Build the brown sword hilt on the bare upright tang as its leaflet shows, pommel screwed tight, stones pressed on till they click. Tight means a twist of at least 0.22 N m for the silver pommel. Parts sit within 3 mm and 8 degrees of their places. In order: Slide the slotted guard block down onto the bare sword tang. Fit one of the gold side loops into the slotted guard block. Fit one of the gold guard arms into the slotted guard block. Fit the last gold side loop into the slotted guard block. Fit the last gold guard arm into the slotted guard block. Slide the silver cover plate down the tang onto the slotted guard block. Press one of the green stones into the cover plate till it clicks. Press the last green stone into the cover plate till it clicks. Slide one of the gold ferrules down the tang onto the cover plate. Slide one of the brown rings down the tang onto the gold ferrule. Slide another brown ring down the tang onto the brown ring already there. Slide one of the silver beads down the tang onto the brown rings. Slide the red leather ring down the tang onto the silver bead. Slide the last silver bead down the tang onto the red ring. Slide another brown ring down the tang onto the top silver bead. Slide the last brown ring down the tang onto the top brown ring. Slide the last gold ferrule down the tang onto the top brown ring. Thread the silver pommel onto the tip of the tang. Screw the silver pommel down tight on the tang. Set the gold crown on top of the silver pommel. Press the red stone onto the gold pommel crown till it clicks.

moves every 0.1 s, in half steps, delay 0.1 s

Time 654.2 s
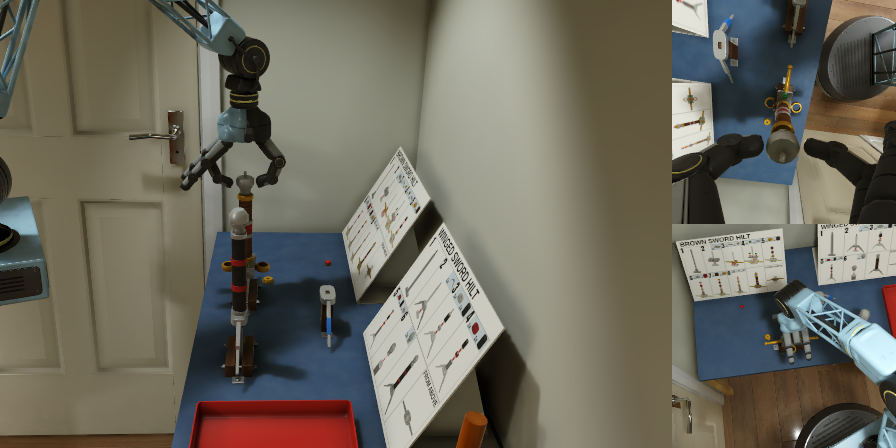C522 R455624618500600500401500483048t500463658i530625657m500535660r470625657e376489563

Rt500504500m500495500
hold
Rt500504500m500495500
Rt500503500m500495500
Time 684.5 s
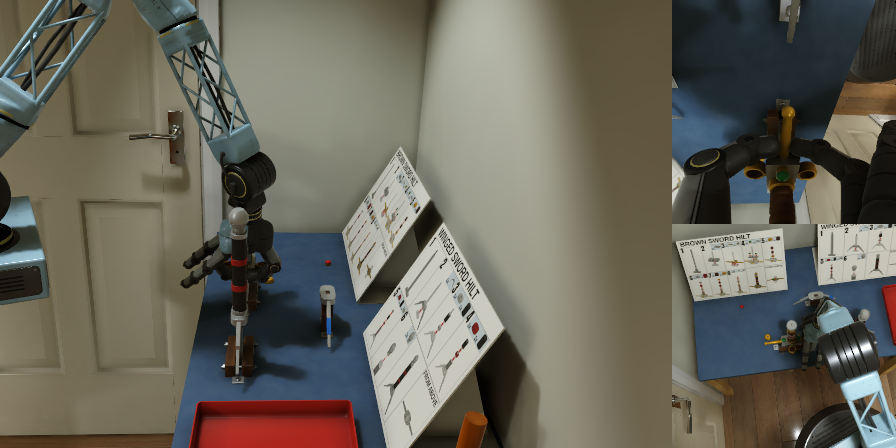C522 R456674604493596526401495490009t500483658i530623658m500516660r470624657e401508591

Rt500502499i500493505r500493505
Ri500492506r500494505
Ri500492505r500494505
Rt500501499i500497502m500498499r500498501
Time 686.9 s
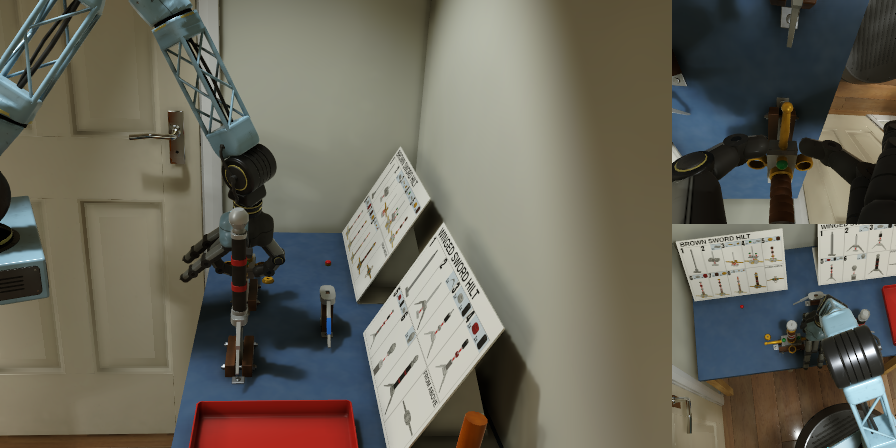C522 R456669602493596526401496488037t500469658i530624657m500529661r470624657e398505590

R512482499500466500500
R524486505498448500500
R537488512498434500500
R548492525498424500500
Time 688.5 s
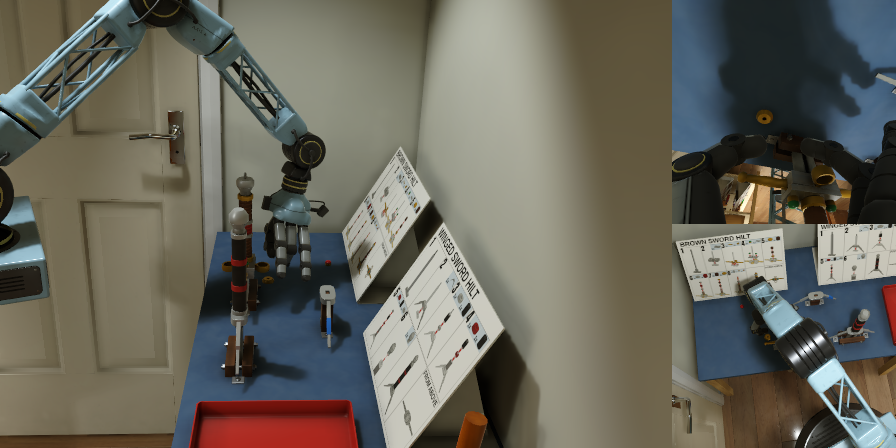C522 R471677636479597485538494408040t500467658i530624657m500530661r470624657e410527614

R475526524500474500500
R485520511500488500500
R494514502
hold
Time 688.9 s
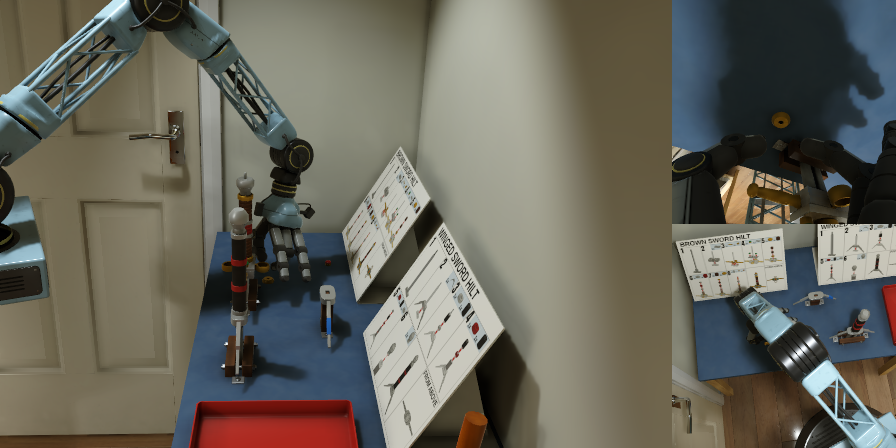C522 R466683642483597481557494418040t500467658i530624657m500530661r470624657e408529618

hold
hold
hold
R500514500
R500528500502500500500
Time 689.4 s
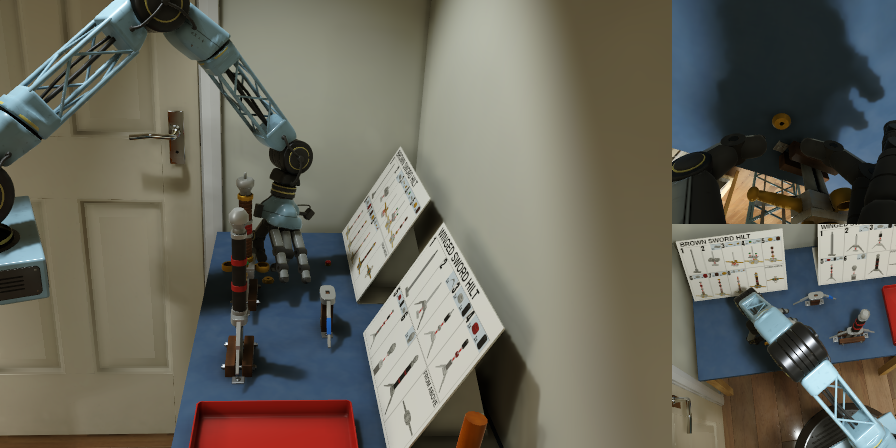C522 R465684642483597481556494418040t500467658i530624657m500530661r470624657e409530619

R500534500
R500532498
R500526500
R500522500
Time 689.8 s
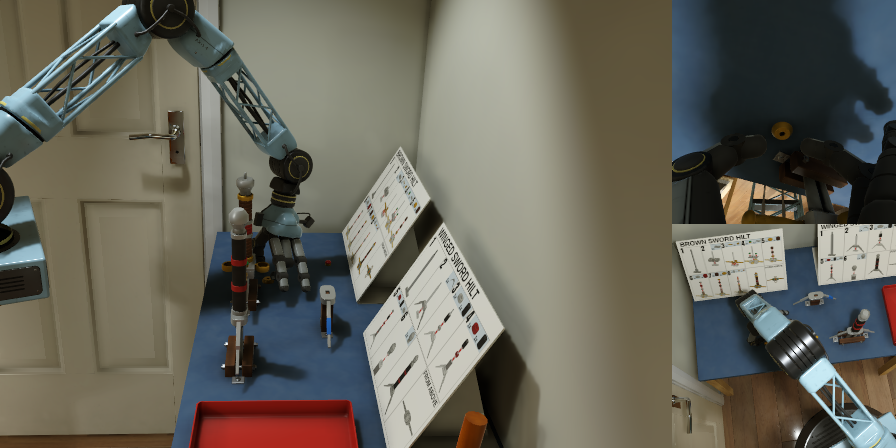C522 R465690642483597482556494418040t500467658i530624657m500530661r470624657e411533620

R500514500
R500510498
hold
hold
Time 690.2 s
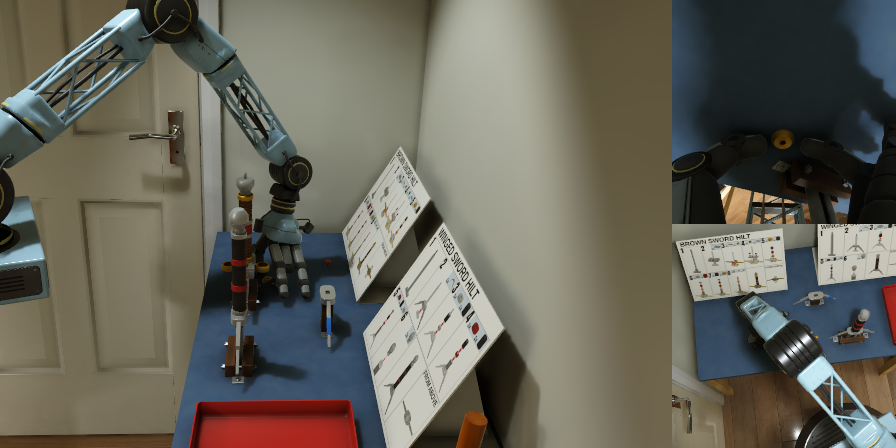C522 R465693642483597482556494418040t500467657i530624657m500530661r470624657e412535621

hold
Rt500504501m500496500
Rt500506501m500494500
hold
Rm500494500
Rm500494500
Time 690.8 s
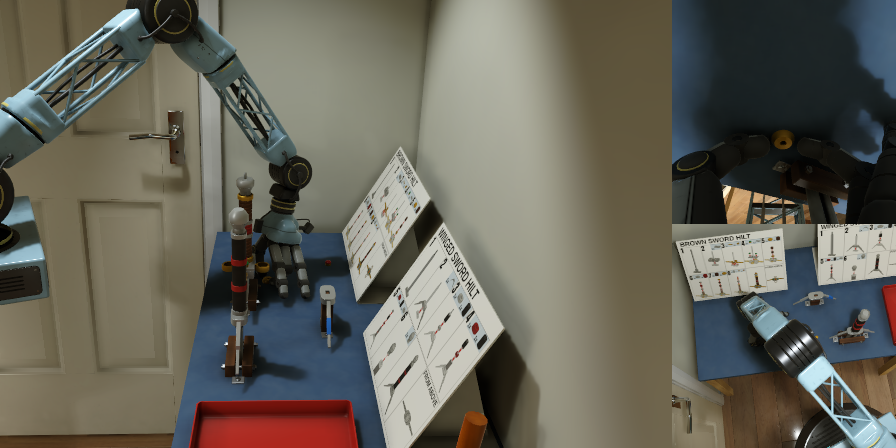C522 R465693642483597482556495418031t500472657i530624657m500526661r470624657e412535621

Rt500502500m500494499
Rt500503500m500494499
Rt500503500m500495499
Rt500504500m500495500
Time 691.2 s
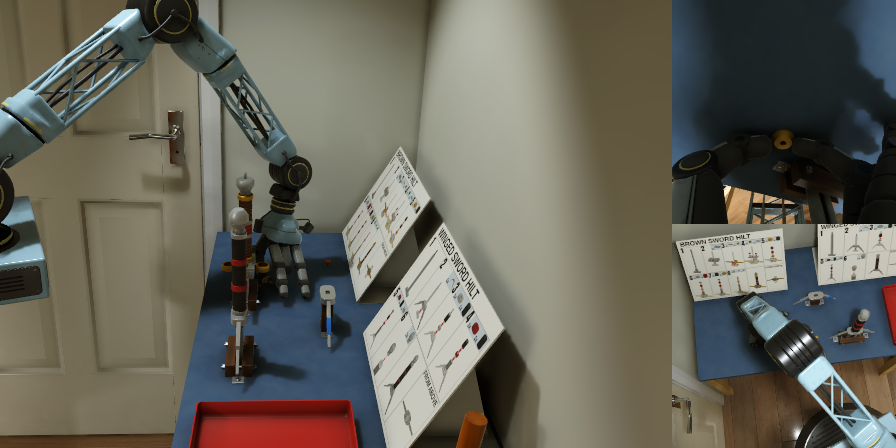C522 R465693642483597482556495418022t500474657i530624657m500519660r470624657e412535621

Rt500499500m500498499
Rt500502499i500496504m500496497r500497503
Ri500493506m500494496r500493506
Ri500493506r500493506
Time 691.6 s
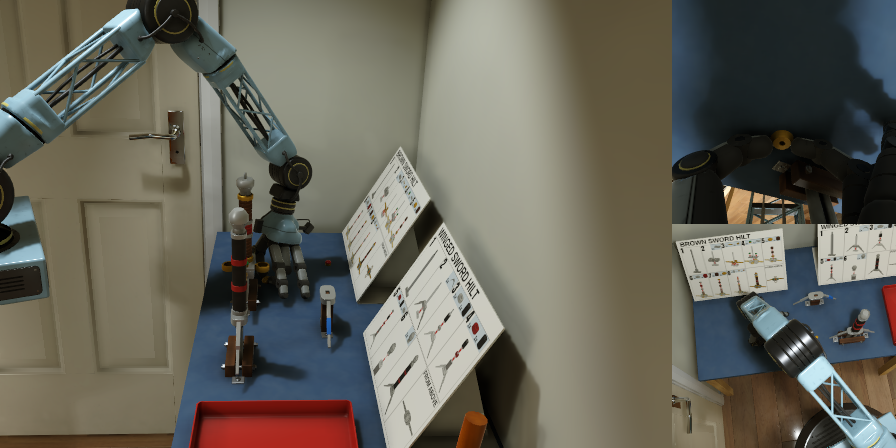C522 R465693642483597482556495418021t500474657i530623658m500518660r470623658e412535621

Rt500504499i500492506m500493497r500492506
R500500500i500492506r500492506
R500494500r500492506
R500484500i500492506r500492505
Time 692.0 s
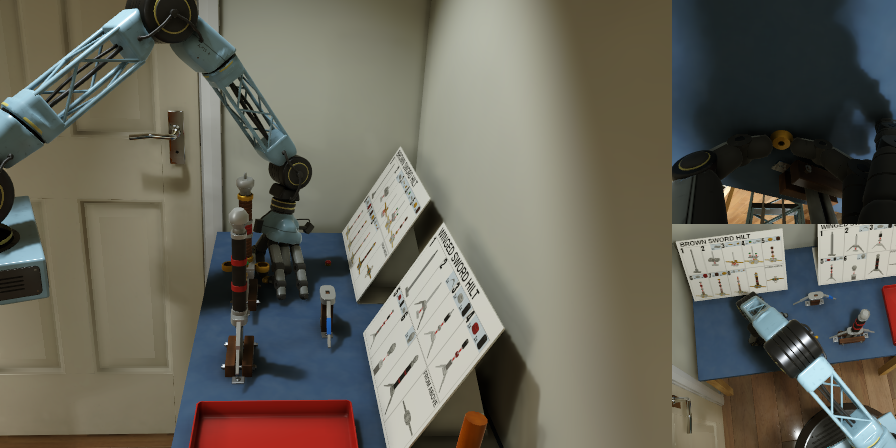C522 R466693642484597482556494418021t500474658i530618663m500518660r470614665e412535621

R500472500i500492506m500494498r500492505
R508458502t500503499i500492505m500496499r500492505
R520442503i500496502m500497499
R532418504t500502499i500500499r500499500
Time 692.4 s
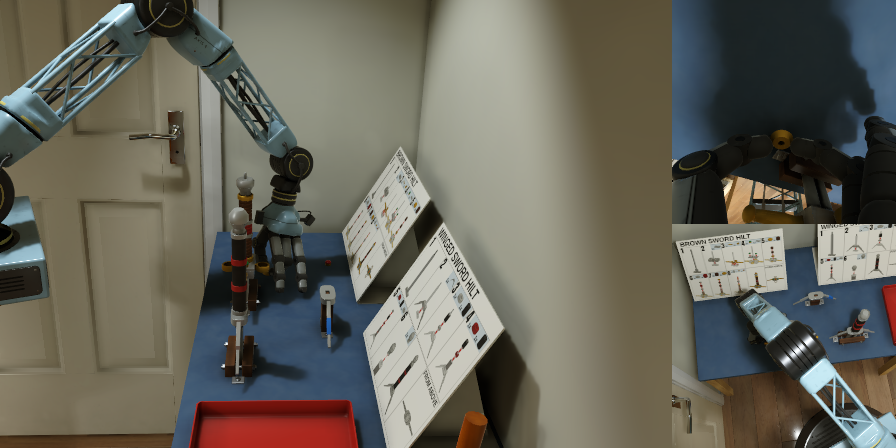C522 R467686642483597482556494418021t500474658i530608670m500518660r470605671e410532620

R538392504i500501499r500504498
R538372502m500496498r500505497
R532362496t500503499
R517360487i500498501m500495498r500499500
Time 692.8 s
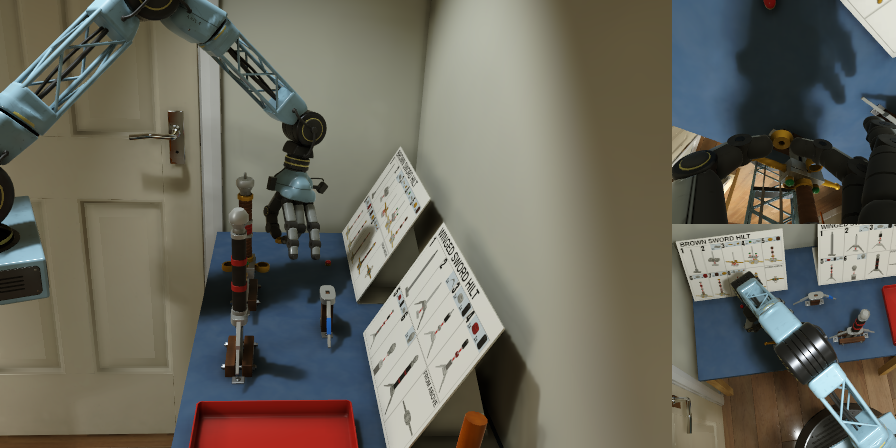C522 R473667643484597482556494418021t500474658i530608669m500518660r470607670e406524614

R503358480i500496502r500496502
R486360471t500504498i500493504m500494497r500494503
R470364462500498502500i500493504r500492504
R453376447t500505498i500493504m500493497r500493504
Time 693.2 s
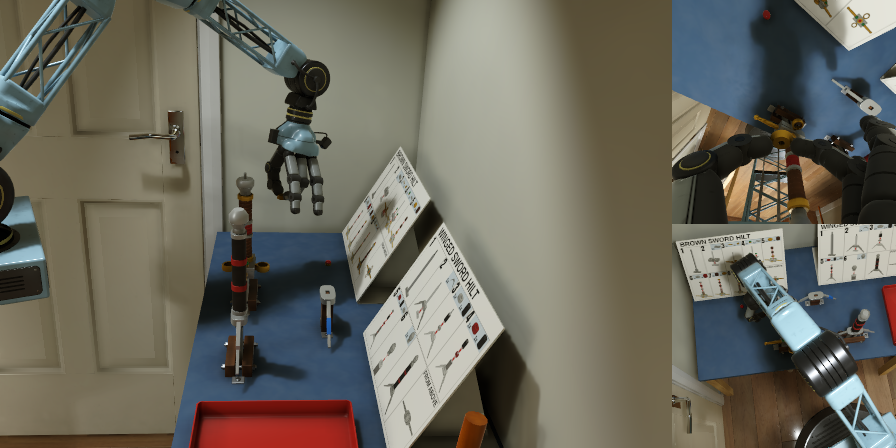C522 R474634638484597482556494417020t500474658i530603672m500518660r470603672e397511605

R438392434i500494503r500494503
R434420430
R436448430i500496502r500497502
R448476441
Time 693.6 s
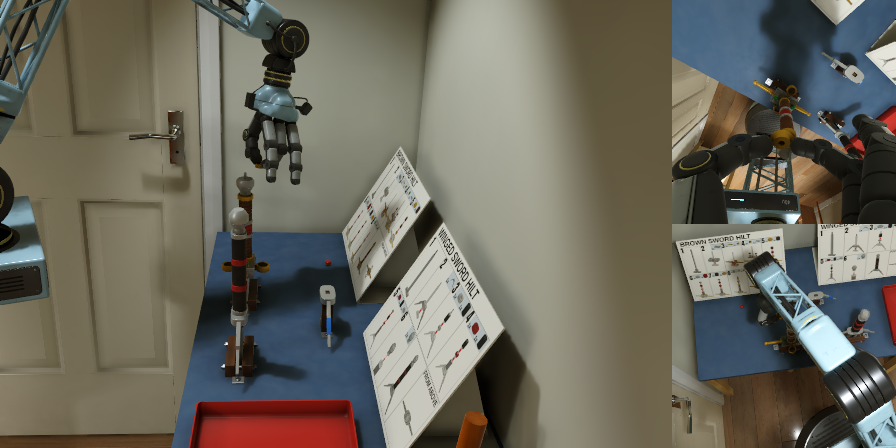C522 R461613625484597483557495418020t500474658i530597675m500518661r470597675e381497591

R463494456
R480504475
Rt500504498m500494497
Rt500503499i500505498m500495498r500504498
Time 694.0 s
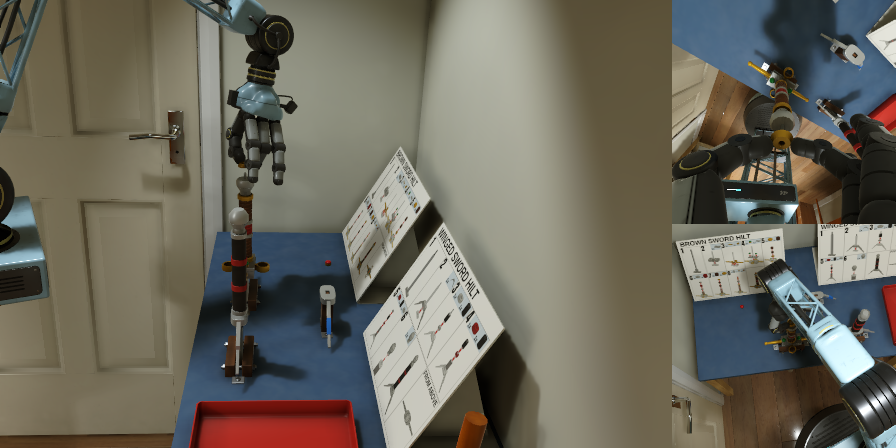C522 R455612617484597483557495418020t500474658i530595676m500518661r470596676e373492583

R500500500i500509495m500496498r500508495
Ri500511494r500511494
Ri500510494r500510494
hold
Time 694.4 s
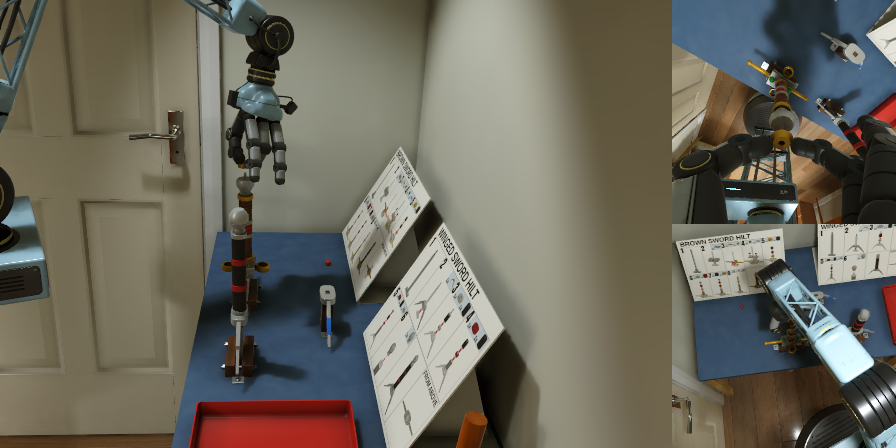C522 R455612617483597482557495418020t500474658i530604672m500518661r470604672e373492583

R500502498i500505497r500504497
hold
hold
hold
R502504500504500500500
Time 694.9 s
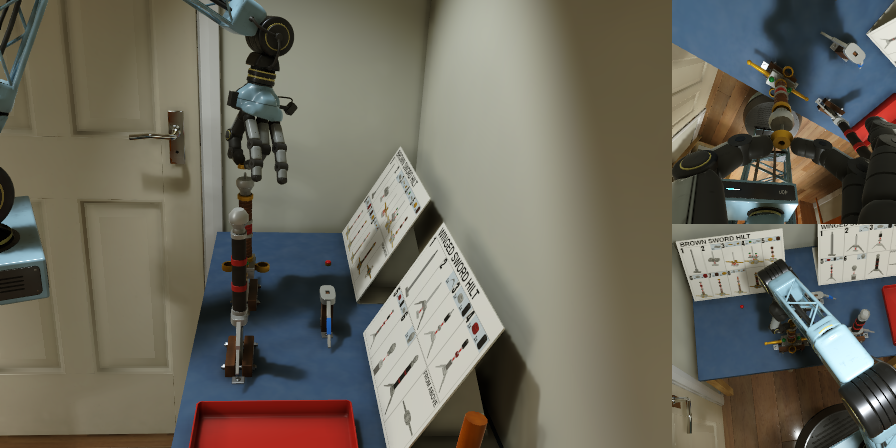C522 R455612617483597482557495418020t500474658i530610668m500518661r470609668e374492583

R502510500506500500500
R502512498
R500510500
R500510500502502500500
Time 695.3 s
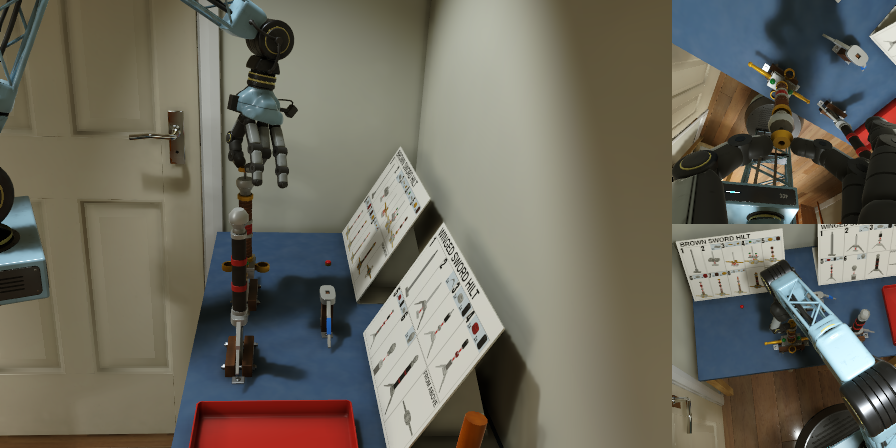C522 R455614617483597485557497418020t500474658i530610668m500518661r470609668e374492583

R500508500
R500508500
R500508500
R500512500
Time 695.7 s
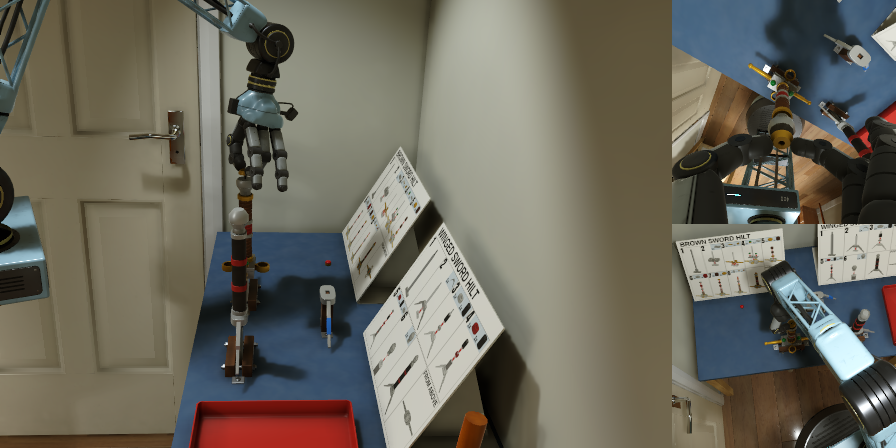C522 R455616617483598486556498417020t500474658i530610668m500518661r470609668e375492583

R500514498
R500512500
R500508500
R500504500
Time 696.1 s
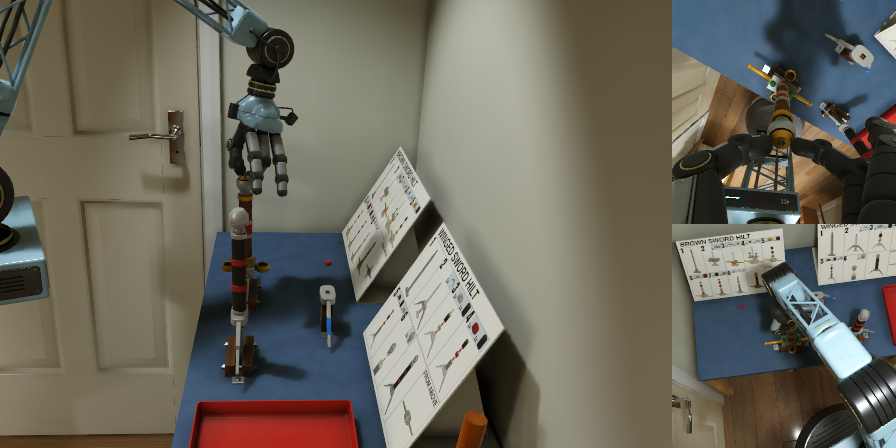C522 R455618617483597486556498417020t500474658i530610668m500518661r470609668e375493584

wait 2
Rt500501499m500498499r500501500
Rt500499500m500499500r500501500
Rm500501500r500499500
Rt500499500r500499500
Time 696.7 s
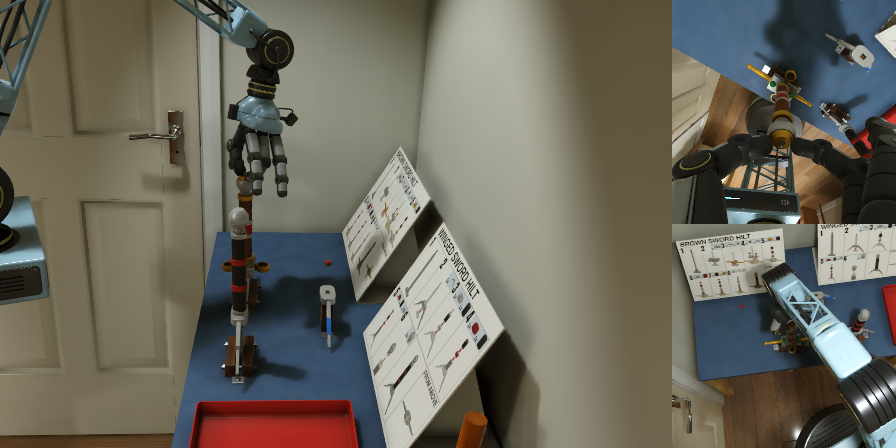C522 R455619617483598486556498417021t500474658i530610668m500518661r470610668e376493584

Rt500498500m500502500
Rm500502500
Rt500493501i500501499m500506500r500501499
Rt500490501i500508495m500510500r500508495
Rt500488502i500511492m500510500r500512492
Rt500495500i500511492r500512492
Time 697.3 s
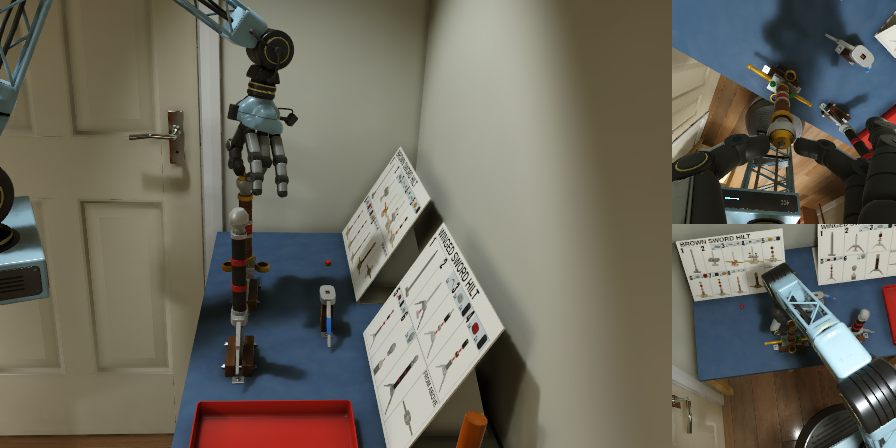C522 R455619617483598486556498417028t500471658i530610668m500522661r470609668e376493584

Rt500501499i500507494r500508494
Ri500505496r500505496
Ri500503497m500500499
Rt500502500
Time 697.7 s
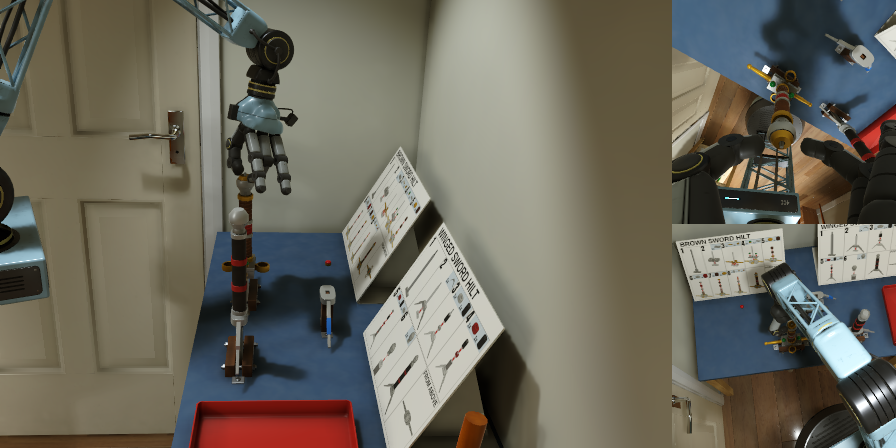C522 R455619617483598486556497417042t500465658i530623659m500531661r470623659e376493584

hold
hold
R506492506i500503497
R515486511i500503497
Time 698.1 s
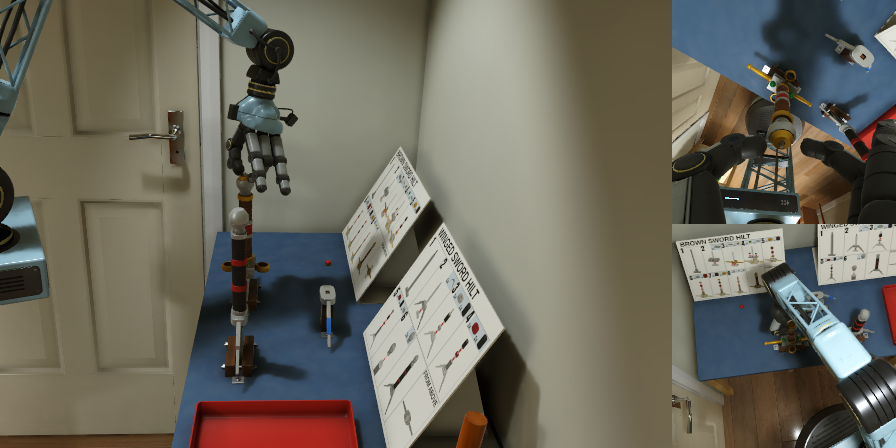C522 R455619617483598486556497417040t500467658i530620661m500530660r470625657e376493584

R523490517
R529502520500504498500i500503497
R540522534502510496500i500503497
R551544549504514494500i500503497
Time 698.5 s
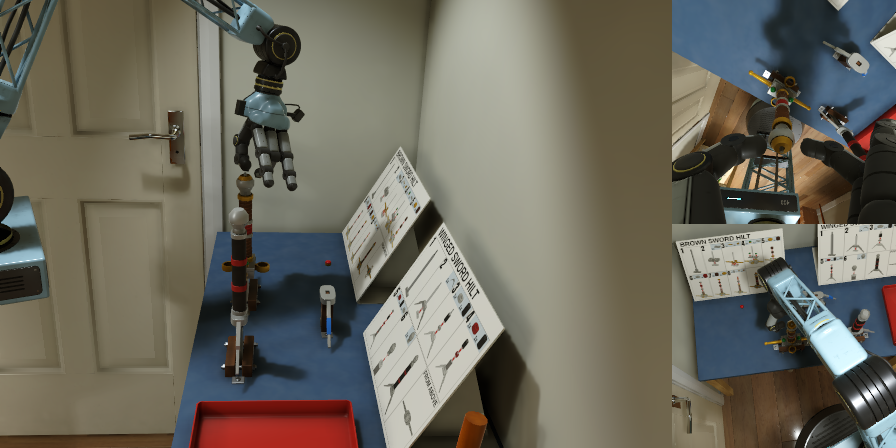C522 R459617620484598486555497417040t500467658i530619662m500530660r470625657e378494586

R562566564504520494500i500507494
R566580572504526492500
R567590574503528490500
R563594574503528488500e557562557
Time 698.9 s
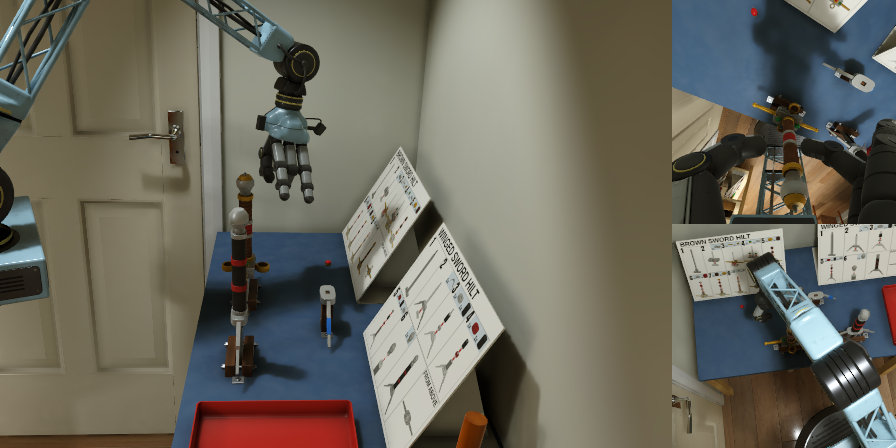C522 R472629632486598489543496410040t500467658i530621660m500530660r470625657e390503597

R558596573503528488500i500501499
R556600573503528488500
R554602571503526488500
R554604571503526488500
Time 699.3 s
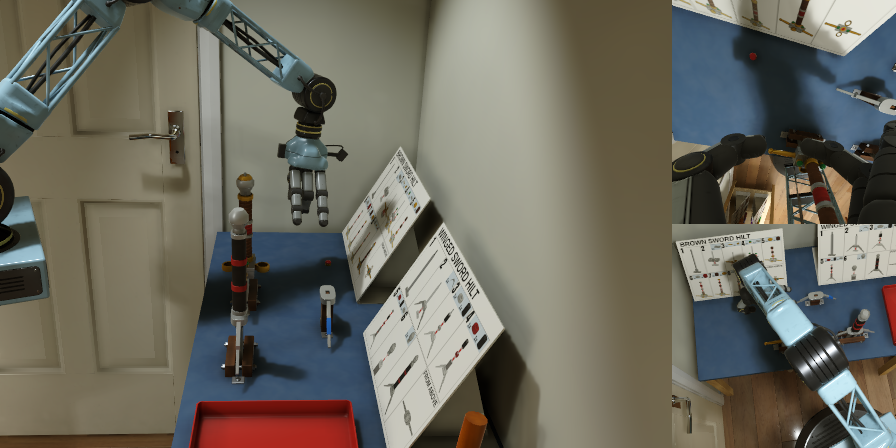C522 R483647646490599492526495404040t500467658i530625657m500530660r470624657e402518610

R554604569501526488500
R552602565501524490500
R545590555501518490500
R539572544502514492500
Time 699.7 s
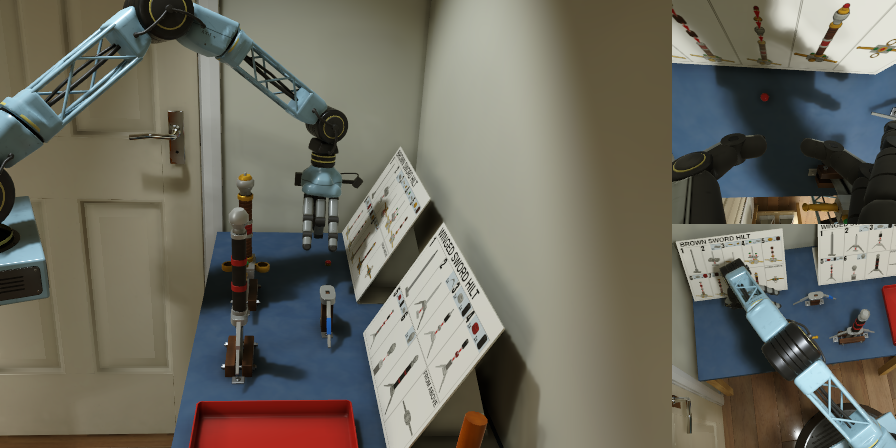C522 R496671662496600494506494400040t500467658i530625657m500530660r470624657e411537624

R528550532502510494500
R519534519502506496500
R508516508
hold
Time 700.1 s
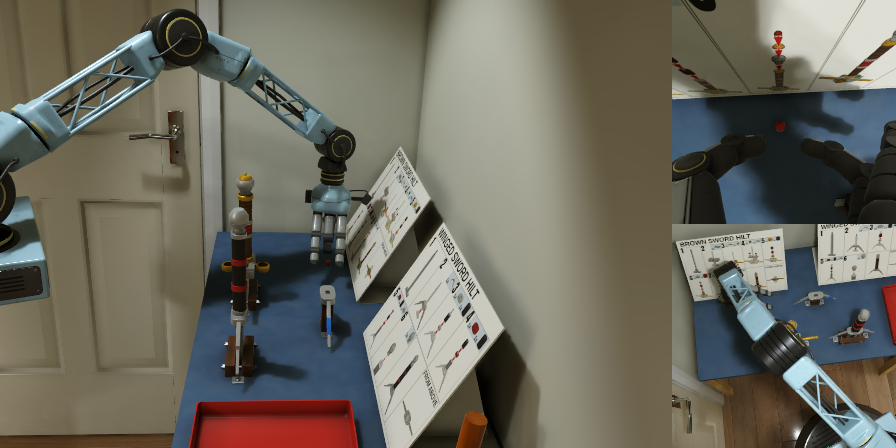C522 R502683669499600494498494400040t500467658i530625657m500530660r470624657e416550630

hold
hold
R500512500500502498500t500502500m500499500
R500524500t500505500m500495500
